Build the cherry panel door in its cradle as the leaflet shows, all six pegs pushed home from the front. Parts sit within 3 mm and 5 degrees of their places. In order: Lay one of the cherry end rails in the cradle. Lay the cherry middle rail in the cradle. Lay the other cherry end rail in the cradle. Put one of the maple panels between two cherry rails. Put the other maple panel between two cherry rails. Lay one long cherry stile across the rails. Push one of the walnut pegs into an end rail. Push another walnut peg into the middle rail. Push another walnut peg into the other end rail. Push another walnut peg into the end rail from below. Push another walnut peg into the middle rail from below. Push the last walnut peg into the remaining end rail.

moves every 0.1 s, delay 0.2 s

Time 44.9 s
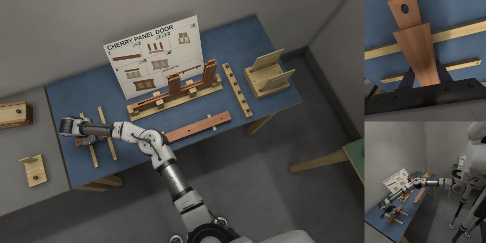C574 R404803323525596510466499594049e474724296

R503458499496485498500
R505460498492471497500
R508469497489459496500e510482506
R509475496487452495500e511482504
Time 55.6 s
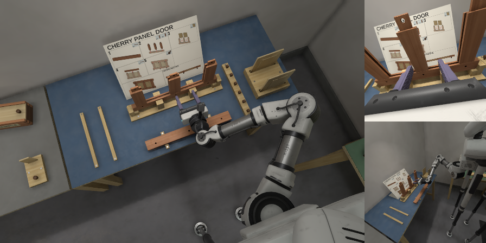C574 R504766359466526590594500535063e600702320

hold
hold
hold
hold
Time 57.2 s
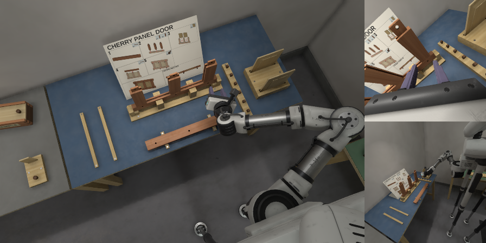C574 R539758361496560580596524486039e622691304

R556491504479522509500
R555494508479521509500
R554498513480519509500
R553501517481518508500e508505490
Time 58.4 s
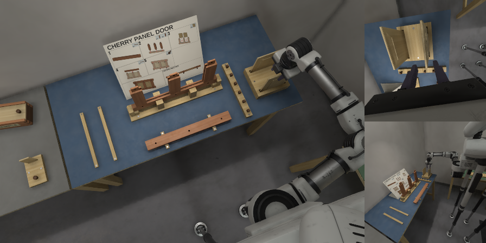C574 R603756377503600508543506410039e637696288

R510501505
R504500502499501500500
R501500500
hold
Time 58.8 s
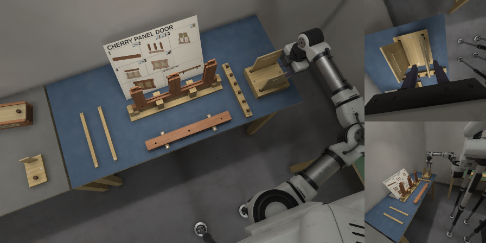C574 R610756380500600500535500406039e634699293

hold
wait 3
R501507500500500499500
R501516500
R501526500500500499500
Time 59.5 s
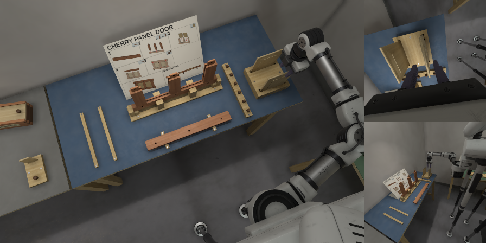C574 R610756380500600500535500406039e634699294

R501530500e502513501
R501532500e502512500
R500531500e501512501
R500525500
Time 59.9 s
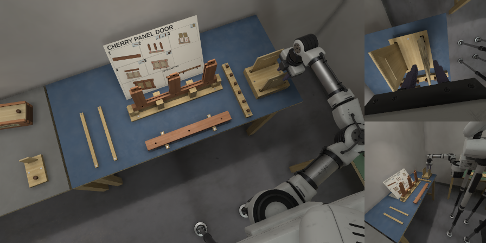C574 R611767380501600500535499406039e635703294

R500518500
R500509500
hold
hold
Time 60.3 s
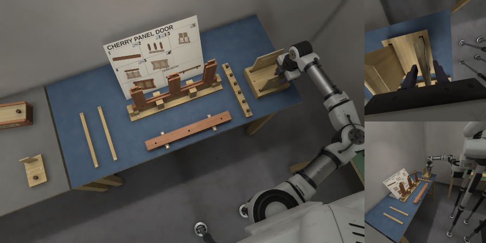C574 R611777380501600500535499406039e635708294

R500500500500501500460
hold
R500500500500500500500
hold
hold
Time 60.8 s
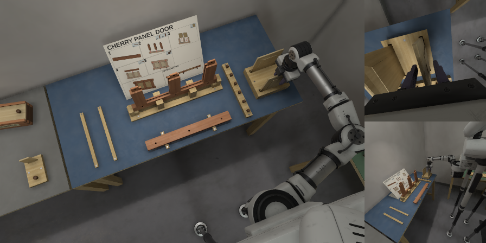C574 R611777380501600500535500406039e635709294

hold
hold
hold
R500490500
R500478500
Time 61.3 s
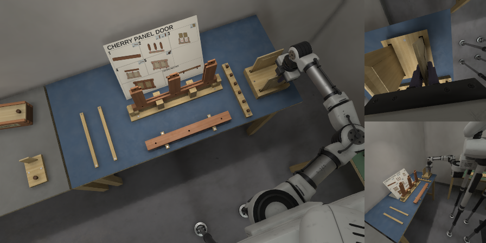C574 R611777380501600500535500406014e635709294

R500462500e499480497
R498452501e496475500
R487450506e489475508
R472454512e482478515
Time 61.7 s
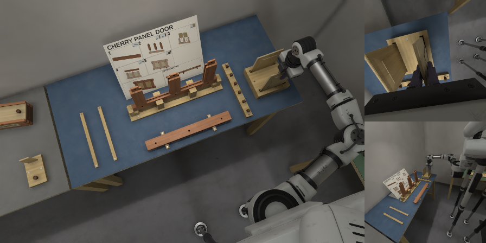C574 R611763380501600500535500406014e634702294

R460460517e475481522
R456464520e471484525
R454467520e468486526
R454467521e465487525
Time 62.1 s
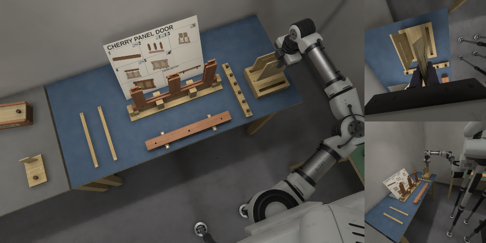C574 R599748386501600500535499406014e628695299

R454468521e461487525
R454467520e458487524
R453468519e456488521
R451469516e454489520
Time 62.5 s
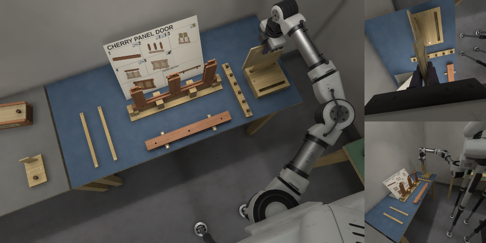C574 R580735394501600500535499406014e614690310

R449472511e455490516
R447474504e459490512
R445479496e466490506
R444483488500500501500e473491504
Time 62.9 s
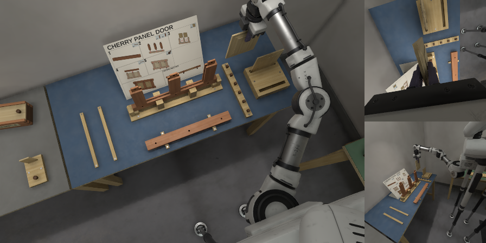C574 R560722400501600500535500406014e595685318

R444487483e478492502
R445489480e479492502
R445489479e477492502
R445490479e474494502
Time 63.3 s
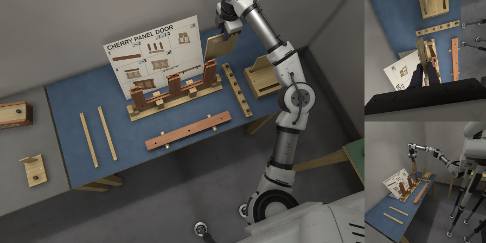C574 R537716395500600500535500406001e583682320

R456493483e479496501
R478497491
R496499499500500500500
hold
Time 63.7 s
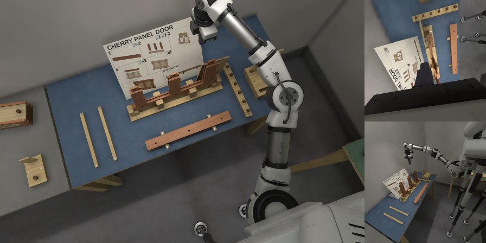C574 R517712388500600500535500406000e573679321

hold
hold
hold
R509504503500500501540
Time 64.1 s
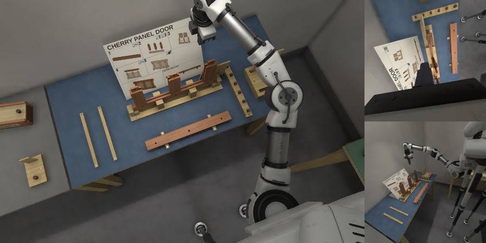C574 R517712388500600500535500406000e572679321

R520509507501500502500
R534516511502500504500
R542521514502500506500e541512496
R546530514502501507500e545516495
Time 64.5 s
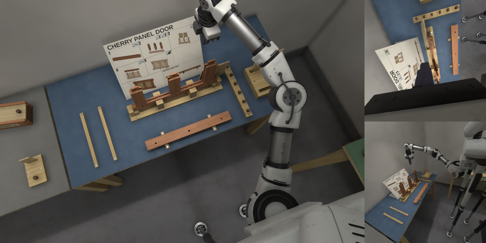C574 R524716390498600502535503406000e580681321

R543538511502501507500e545521494
R535547505502500507500e545526492
R526553501502500507500e540529492
R516555496502500506500e534529492
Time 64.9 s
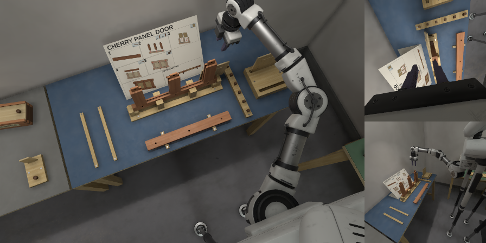C574 R540728395489599504534508406040e593686319

R509551494502500505500
R505539494501500503500
R503527496500500502500
R502513498500500501500
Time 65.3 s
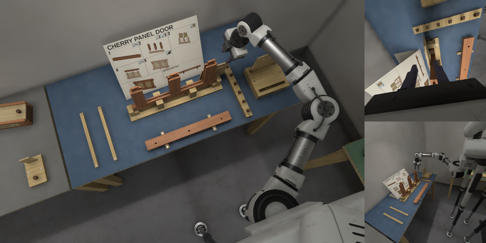C574 R546750393481598507533513407040e608698316

hold
R500500500
hold
hold
hold
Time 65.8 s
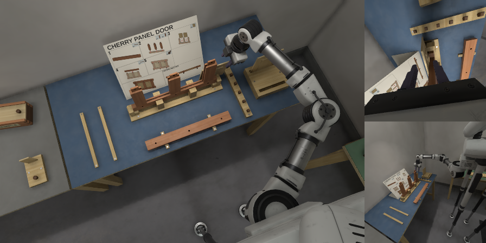C574 R547755392480598507533513407040e611703315

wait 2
R498509501
R497519503e497506503
R495528504500501499500
R495530504500501499500
R495530503
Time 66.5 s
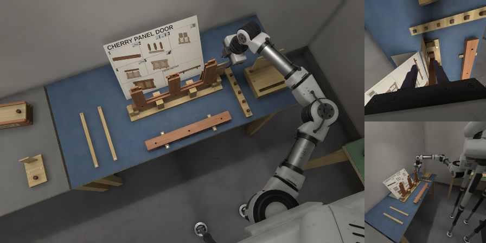C574 R546759393480598507533513406040e610705316

R496527503
R497523502
R498518501e497507503
R499511501e499503501
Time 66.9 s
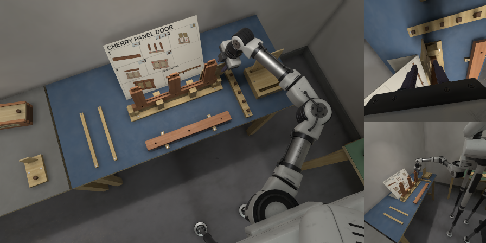C574 R544770394481598507532513406040e608710317

Re499501501
hold
R500500500500500500460
hold
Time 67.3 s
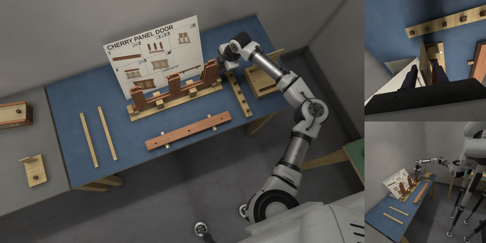C574 R544775394481598507532513406040e608713318

hold
hold
R500500500
hold
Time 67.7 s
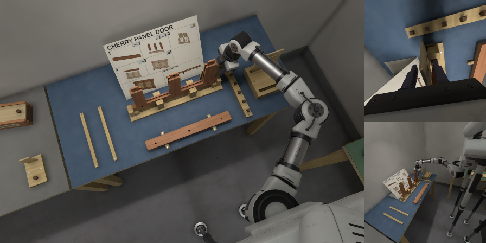C574 R544775394481598507532513406032e608712318

hold
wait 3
R500491502
R501482505
R501471506
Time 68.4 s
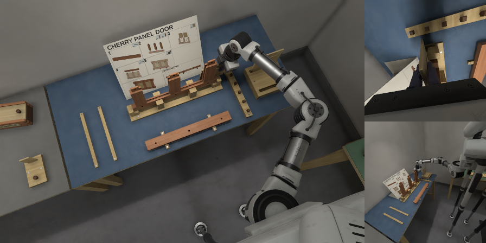C574 R544775394481598507533513406014e608712318

R500465505499500500500e493481502
R499457503497499500500e489476503
R499451503497499499500e487475503
R500448503497499499500e485476503
